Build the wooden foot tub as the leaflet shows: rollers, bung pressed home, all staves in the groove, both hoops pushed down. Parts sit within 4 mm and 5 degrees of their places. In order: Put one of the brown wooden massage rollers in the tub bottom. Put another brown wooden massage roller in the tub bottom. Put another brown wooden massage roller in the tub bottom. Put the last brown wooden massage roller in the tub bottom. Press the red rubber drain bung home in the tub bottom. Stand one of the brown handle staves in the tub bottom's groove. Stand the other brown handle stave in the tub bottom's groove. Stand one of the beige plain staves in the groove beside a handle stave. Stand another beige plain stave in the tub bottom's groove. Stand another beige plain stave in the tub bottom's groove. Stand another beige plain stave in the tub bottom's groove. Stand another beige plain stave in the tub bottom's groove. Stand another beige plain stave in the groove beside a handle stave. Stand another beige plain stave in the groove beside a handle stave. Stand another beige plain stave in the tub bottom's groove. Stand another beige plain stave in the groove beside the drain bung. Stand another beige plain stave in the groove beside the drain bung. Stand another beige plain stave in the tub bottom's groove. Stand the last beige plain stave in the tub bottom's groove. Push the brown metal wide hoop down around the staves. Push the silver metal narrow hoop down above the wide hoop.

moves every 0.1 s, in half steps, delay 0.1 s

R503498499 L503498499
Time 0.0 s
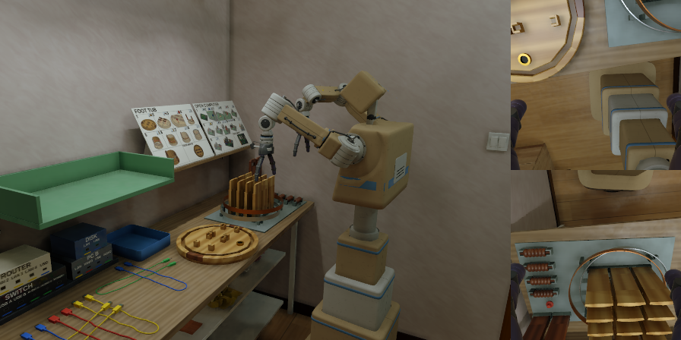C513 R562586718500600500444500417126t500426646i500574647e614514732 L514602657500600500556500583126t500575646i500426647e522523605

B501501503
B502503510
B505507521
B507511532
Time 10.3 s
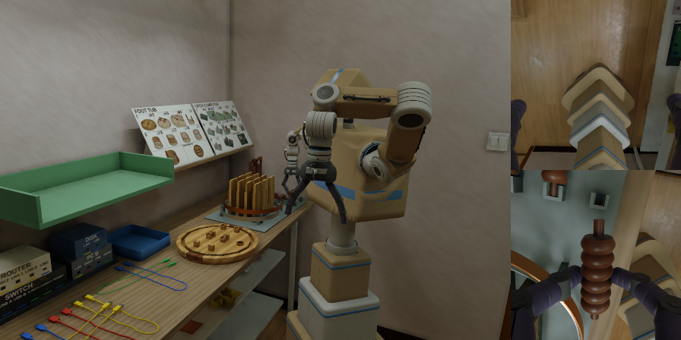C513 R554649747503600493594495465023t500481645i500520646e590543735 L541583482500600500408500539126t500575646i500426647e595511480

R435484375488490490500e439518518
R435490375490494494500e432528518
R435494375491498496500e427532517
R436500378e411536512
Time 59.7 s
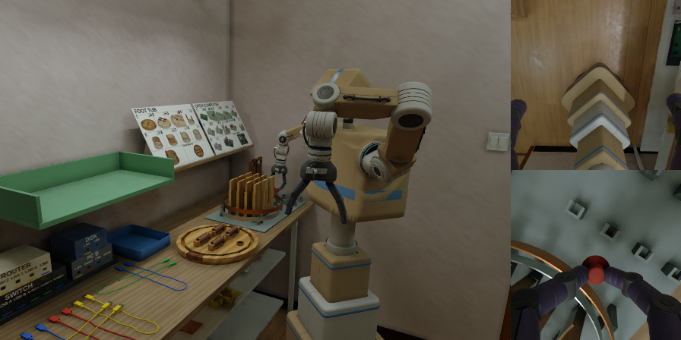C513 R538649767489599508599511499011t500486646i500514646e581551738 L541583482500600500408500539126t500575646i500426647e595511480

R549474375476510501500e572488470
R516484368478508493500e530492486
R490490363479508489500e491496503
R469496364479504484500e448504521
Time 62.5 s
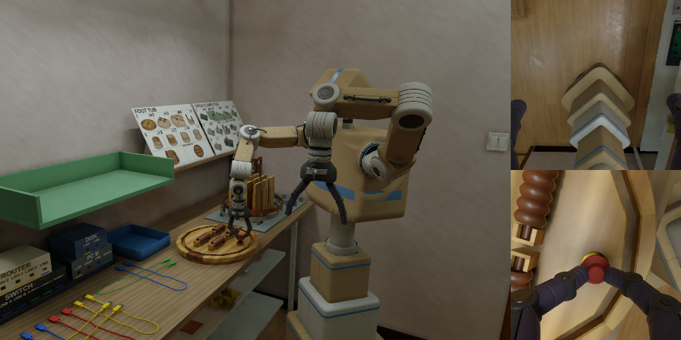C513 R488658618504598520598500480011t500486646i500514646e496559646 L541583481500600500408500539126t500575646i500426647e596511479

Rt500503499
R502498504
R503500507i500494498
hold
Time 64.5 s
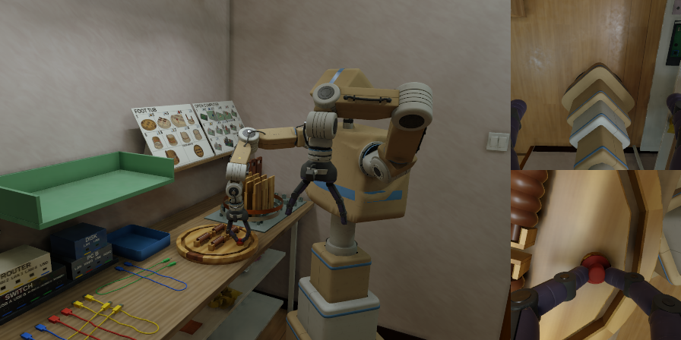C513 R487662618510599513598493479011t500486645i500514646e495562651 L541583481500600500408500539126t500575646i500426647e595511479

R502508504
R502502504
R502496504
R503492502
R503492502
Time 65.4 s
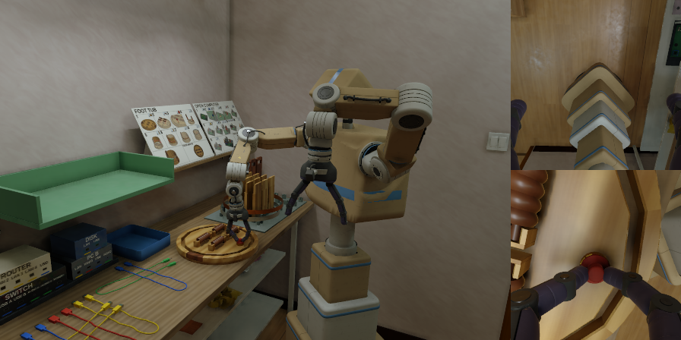C513 R488662618510599513598493479012t500486646i500514647e495562651 L541583481500600500408500539126t500575646i500426647e596511479

Rt500502499i500497499
Rt500499500i500501500
R501488503t500497500i500503500
R500460504t500495500i500505500
R498436503t500492500i500508499
R499450502t500494500
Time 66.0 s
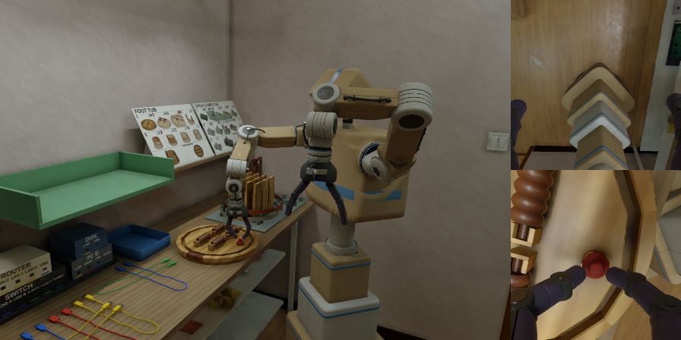C513 R487655618510599512598493479023t500480646i500519647e494557653 L541583481500600500408500539126t500575646i500426647e595511479

R501480503i500504500
hold
hold
R502494504 L502494504
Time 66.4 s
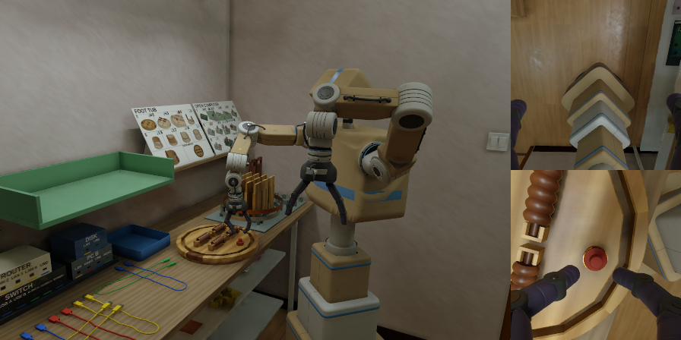C513 R487652618510599513598493479030t500477646i500523647e494556653 L541583481500600500408500539126t500575646i500426647e595511479

R502486504e500494500 L502486504e493486503
R503474502e500486500 L502474504e493474503
R503464502e500478500 L502462504e493464503
R502456504e500472500 L502454504e492458505
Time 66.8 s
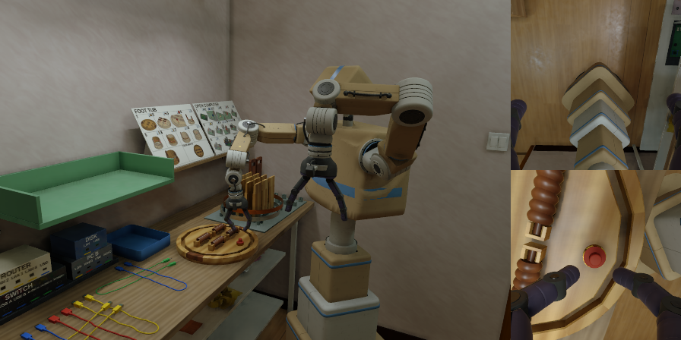C513 R487648618510599513598493479030t500477646i500523647e494552654 L541578481500600500408500539126t500575646i500426647e596507480

R501446503e501466503 L502444504e493452507
R501450503e500466500 L502448504e492456505
R502454504e500466500 L502452504e492458502
R503458502e501468498 L502458501e492460502
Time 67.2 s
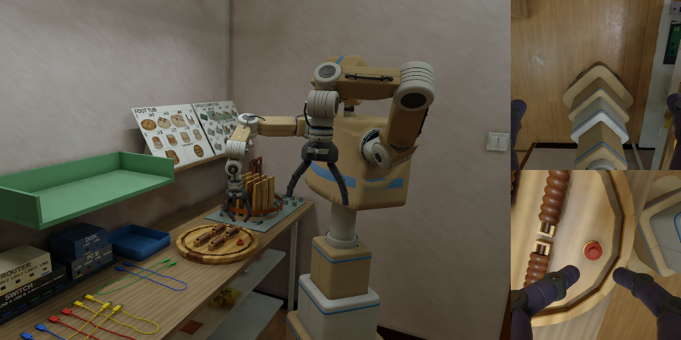C513 R487639618510599513598493479030t500477646i500523647e494547655 L541569481500600500408500539126t500575646i500426647e596499481

R502458501e501468498 L502458501e492458502
R502456501e501466498 L502456504e493458503
R502456504e501466498 L502456504e492458502
R502456504e501466498 L502454504e492458502
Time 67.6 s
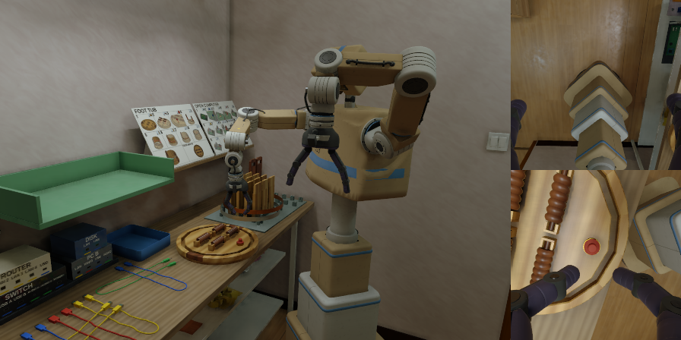C513 R487629618510599513598493479030t500477646i500523647e494538655 L541560481500600500408500539126t500575646i500426647e596489481

R502456504e501466498 L502454504e492458502
R502458504e501466498 L502458504e492460502
R502458504e501466498 L502458504e492460502
R503458502e502466497 L502458504e492460502
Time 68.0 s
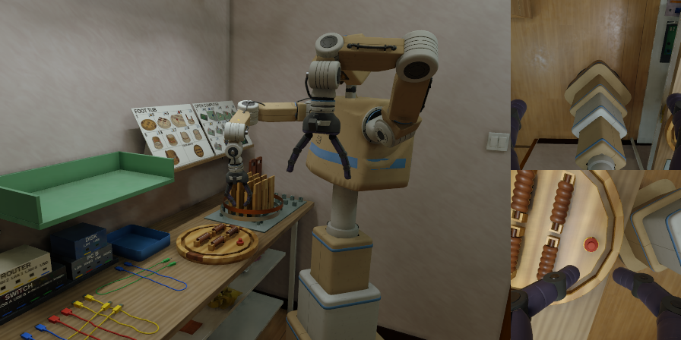C513 R487621618510599513598493479030t500477646i500523647e494532655 L541552481500600500408500539126t500575646i500426647e596482481

R503460502e502468497 L502458504e493460500
R502458504e501466498 L502456504e492458502
R502456504e501468498 L502456504e493458503
R501456503e501468498 L502458504e493458503
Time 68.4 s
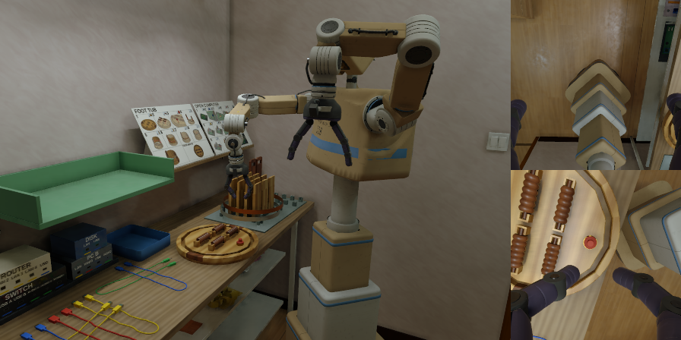C513 R487612618510599513598493479030t500477646i500523647e494523656 L541542481500600500408500539126t500575646i500426647e596472481

R501462503e502472497 L502462504e493460500
R502472504e502474494 L502470504e493466496
R503484502 L502482504e492480497
hold
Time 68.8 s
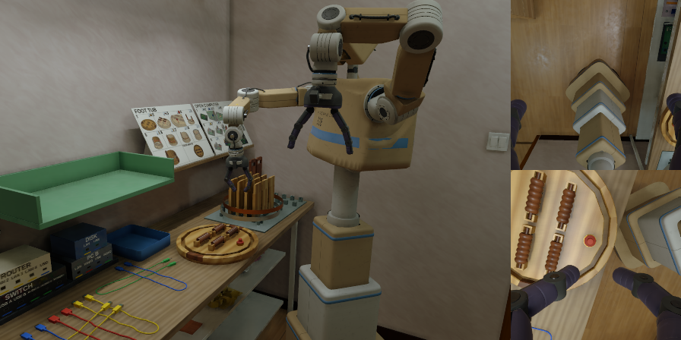C513 R487606618510599513598493479030t500477646i500523647e495518655 L541537481500600500408500539126t500575646i500426647e596465480

hold
L502494504500500500500
hold
hold
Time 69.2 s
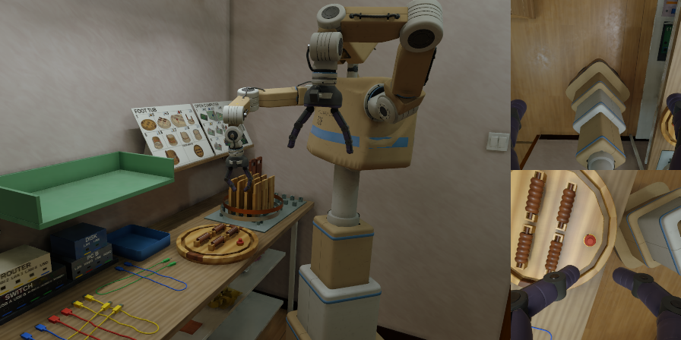C513 R487606618510599513598493479030t500477646i500523647e495518655 L541537481500600500408500539126t500575646i500426647e596465480

B498498502
B493490507
R504496505 B485479513
B477468520
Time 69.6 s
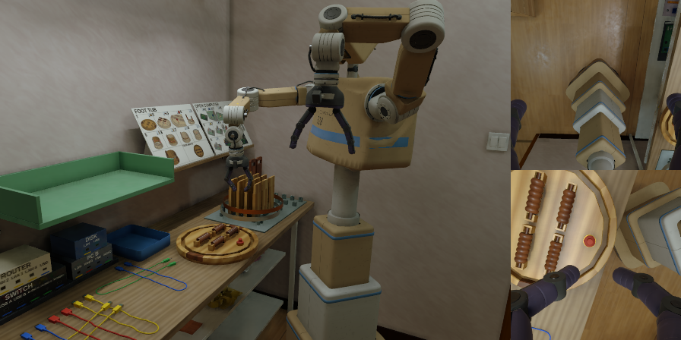C513 R487606618510599513598493481030t500477646i500523647e495518657 L543537482500600501407500538126t500575646i500426647e597465482

B473462525
B470458527
B470457527
B471459526
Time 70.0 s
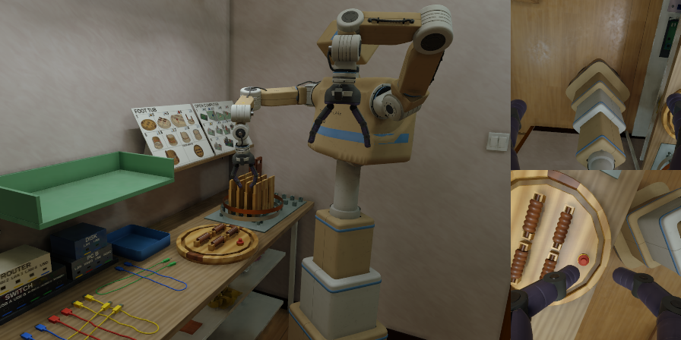C513 R494606634509599513599493489030t500477646i500523647e497518671 L561536503500600500405500530126t500575646i500426647e615465506

B476467521
B482476515
B490486509
hold
